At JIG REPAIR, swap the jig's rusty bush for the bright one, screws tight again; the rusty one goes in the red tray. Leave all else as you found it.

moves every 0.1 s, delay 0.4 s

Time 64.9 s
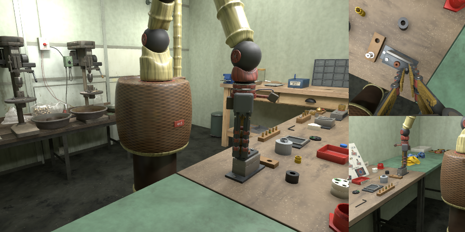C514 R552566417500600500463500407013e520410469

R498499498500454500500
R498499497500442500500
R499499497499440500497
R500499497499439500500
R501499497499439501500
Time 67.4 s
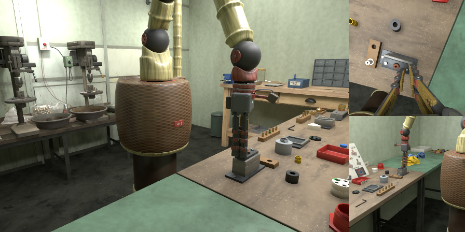C514 R552566417500600500448500414013e520410469

R498499497500442500497
R499499497499440500500
R499499497499439500500
R500499497499439500500
R501499497500440500500
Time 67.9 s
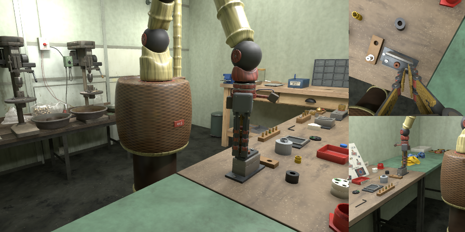C514 R552566417500600501476501403008e521411469

R502499498500441501500
R502499498499447500500
R502499499499457500505
R501499499499474500500
R500499499500493500500
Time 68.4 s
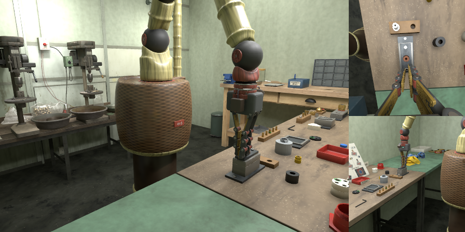C514 R552566416500600501576501435008e520411468

R498499500500522499500
R497499501499547499500
R496500502499559500500
R497499503500561500500
R498498504500561499500
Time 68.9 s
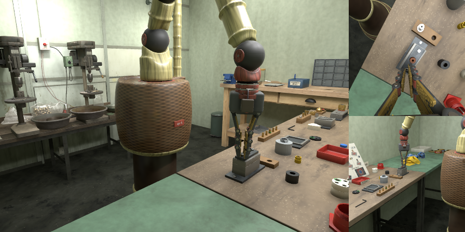C514 R553566415499600501597501477009e521412468

R498498504500561499500
R498498504500560500500
R499498504500559500494
R501498504500554500500
R501499503500545499500
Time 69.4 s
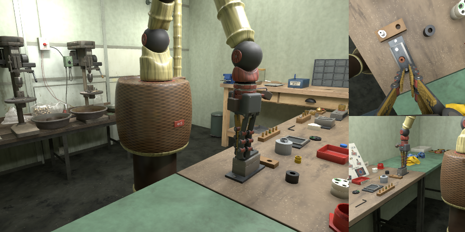C514 R552566416500600500527500404013e520411468

R500499502500527499500
hold
R499498501
hold
R499498501500500500497
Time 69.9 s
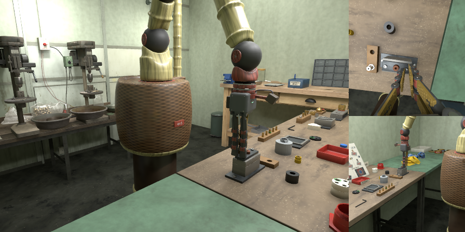C514 R552566418500600500438500422010e521411469

R499498501500500500497
R499498501500500500497
hold
hold
R498498500500475501500
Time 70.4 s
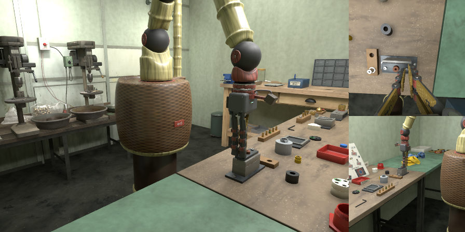C514 R552566418500600500435500424009e520411469

R498498498500450501500
R498498498500440500500
R498498497500440500500
R499498497499440500500
R500498497499439500500
R501498497499439500500
R501498497500441501500
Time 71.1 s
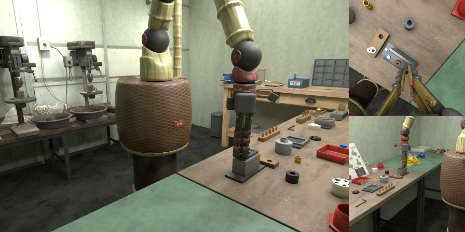C514 R552566417500600501508501400009e520411469

R501498498499448501500
R501498498499457500505
R501498499500473500500
R500498499500493500500
R498498500499522499500
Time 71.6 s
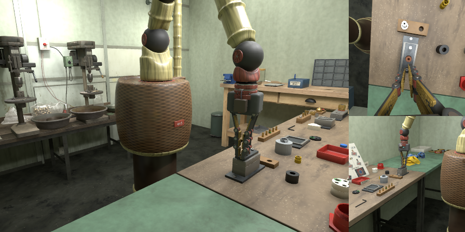C514 R553566415499600500591501459009e521412468

R497498500499547499500
R496498502500559500500
R497499504500561500500
R498499504500560499500
R498499504500560499500
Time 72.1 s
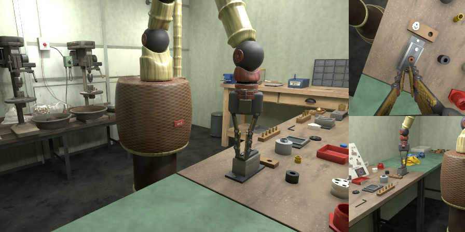C514 R553566415500600500592500460014e521412468

R499498504500560500500
R500498504500559500493
R500498503500553499500
R500498503500544499500
R500498502500527500500
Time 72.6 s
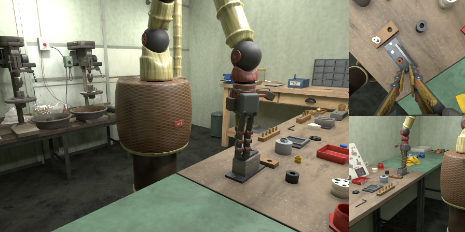C514 R552566417500600500494500400014e520411469

R500498501500507500500
R499498499500478500500
R498498498500453500500
R498498497500441500497
R499498497499439500497
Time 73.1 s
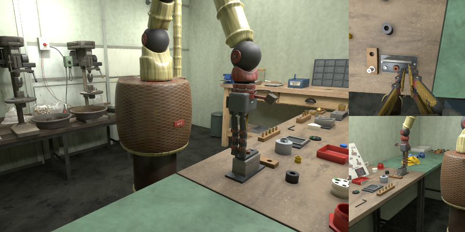C514 R552566418500600500436500423009e520411469

R500498497499440500497
R501498497499440501500
R501498497500440501500
R502498498500441500500
R502498498500447500500
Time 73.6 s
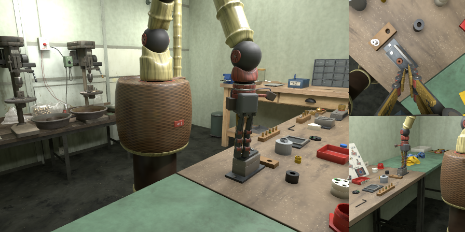C514 R552566416500600500520500402009e520411469

R502498499499457500505
R501498500499474499500
R500499500500493499500
R498499500500522500500
R496499502500547500500
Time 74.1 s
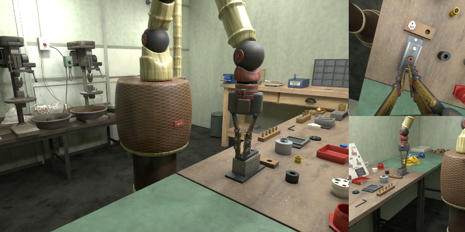C514 R553566415499600500596501473009e521412468

R496498504500558500500
R497498504500560499500
R497499504500560499500
R498499504500561500500
R499498504500561500500
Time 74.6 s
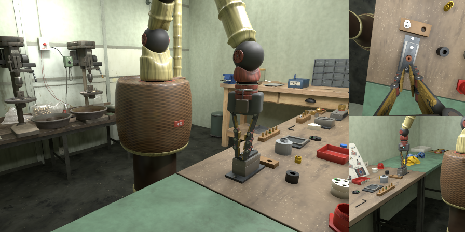C514 R552566415500600500581500441014e521412468

R500498504500559500493
R500498503500552499500
R501498503500543499500
R500498502500527500500
R500498501500507500500
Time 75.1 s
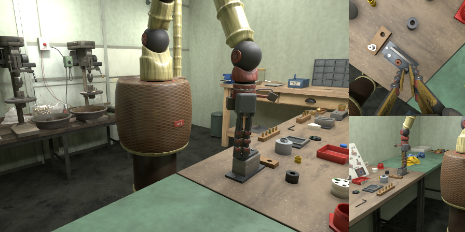C514 R552566417500600500472500404014e520411469

R499499499500478500500
R498498498500453500500
R499498497499441500500
R499498497499440500497
R500498497499440500497
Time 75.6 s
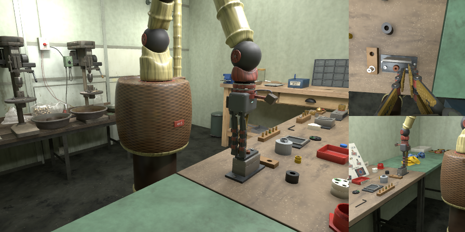C514 R552566418500600500440500420009e520411469

R501498497500440501497
R502498497499439501497
R502499498499441500497
R502499499500447499497
R502499499500457500505
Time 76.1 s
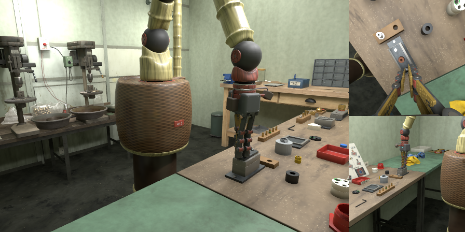C514 R552566416500600500541500409009e520411469

R501499500499474500500
R500499500499493500500
R498499500500522499500
R497499501500547499500
R497499503500559500500
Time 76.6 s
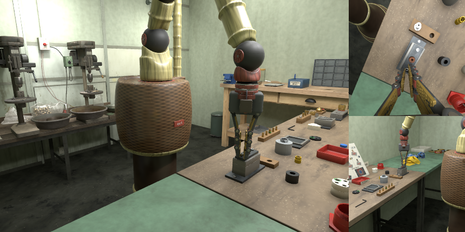C514 R553566415499600500598501478009e521412468

R497498504500560500500
R497498504500560499500
R497498505500561499500
R498498505500561500500
R500498504500559500493
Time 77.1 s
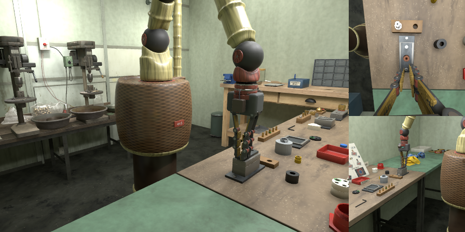C514 R552566415499600500566501425014e521412468

R501499503500553500500
R501499503500545499500
R500498502500527499500
R499498501500510500500
hold
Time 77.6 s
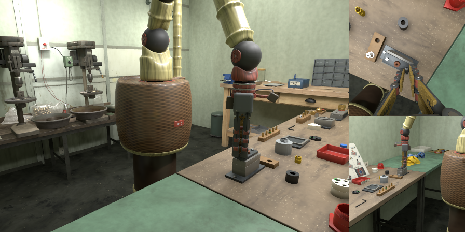C514 R552566417500600500463500407014e520411469

R499498501500500500496
hold
hold
R498498500500475500500
R498498498500450500500
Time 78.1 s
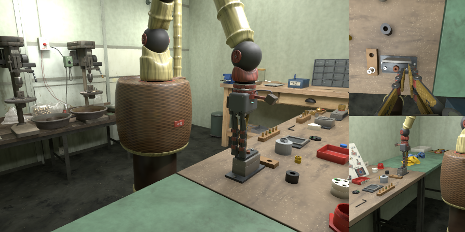C514 R552566418500600500435500424009e520411469

R498498497500440500500
R499498497499440500500
R499498497499440501500
R500498497499440501500
R501498497500440500500
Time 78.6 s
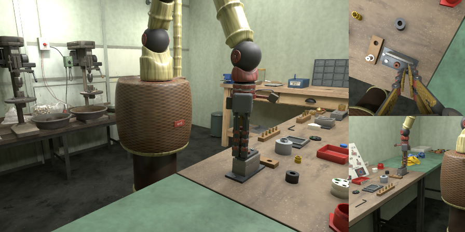C514 R552566417500600501476501403009e520411469

R501498498500441500500
R502498498499447500500
R502498499499456500510
R501498499500473500505
R500498499500493500500
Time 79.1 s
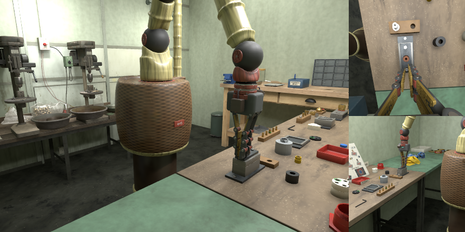C514 R552566416500600501576501435009e520412469

R498498500500523500500
R497498501499547499500
R496499503500558499500
R496498504500560500500
R497498504500561500500
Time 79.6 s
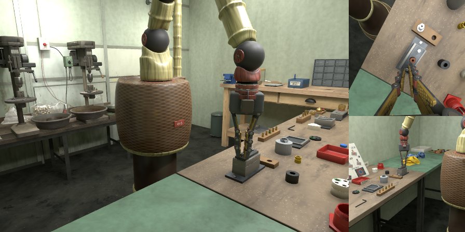C514 R553566415500600500597501477012e521412468

R499499504500561500500
R499499504500560499500
R500499504500559499493
R500498504500553500500
R500498503500543500500
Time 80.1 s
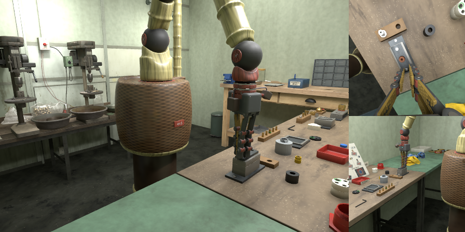C514 R552566416500600500527500404014e520411469

R500498502500526500500
R500499501500507500500
R499498499500478500500
R498498498500453500500
R498498497500442500497
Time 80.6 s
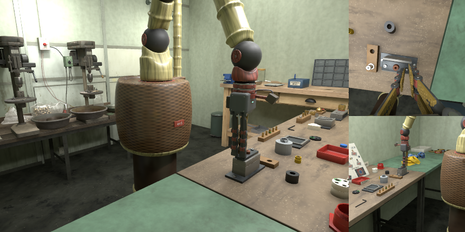C514 R552566418500600500437500422010e520411470

R499498497500440500497
R500498497499440500497
R500499497499440500497
R501499497499439500497
R502499498500441500500
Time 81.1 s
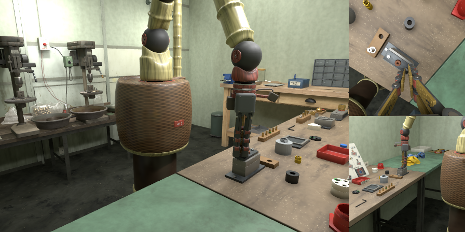C514 R552566417500600501509501400009e520411469

R502499498500447500500
R502499499499457500510
R501499499499474500504
R500499500500493500500
R498499500500522500500
